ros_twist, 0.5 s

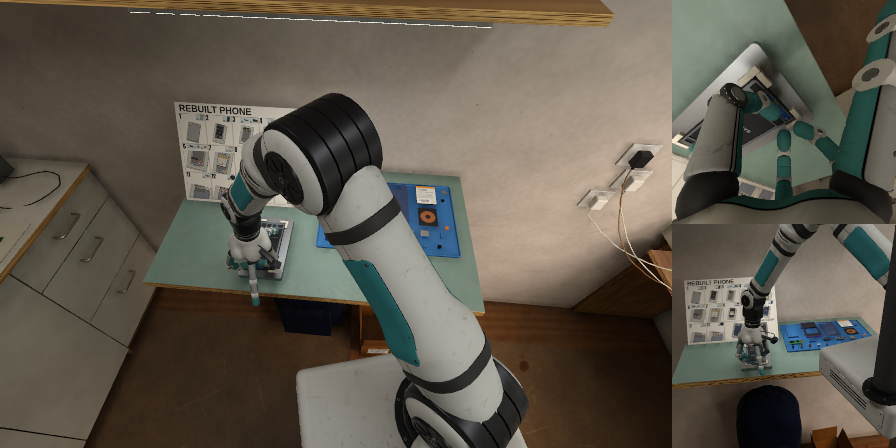R 508 317 34, 3 10 -99, 28 96 10, 23, tips 0 -20 133, 113 -37 129, 11 15 132, -11 16 133, -112 -36 130. Base. Camera 16 176 817, 60 -11 -79, -17 -99 0

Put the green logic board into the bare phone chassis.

twist: {linear: {x: 0.035, y: -0.085, z: 0.027}, angular: {x: -0.03, y: 0.01, z: -0.53}}
gripper: {position: 0.046}
thumb: {thumb_x: 0.000, thumb_y: -0.021, thumb_z: 0.000}
index: {index_x: 0.000, index_y: 0.000, index_z: 0.000}
middle: {middle_x: 0.013, middle_y: 0.018, middle_z: 0.000}
ring: {ring_x: -0.012, ring_y: 0.019, ring_z: 0.000}
little: {little_x: 0.000, little_y: 0.000, little_z: 0.000}
cmd_vel: {linear: {x: 0.000, y: 0.000}, angular: {z: 0.000}}
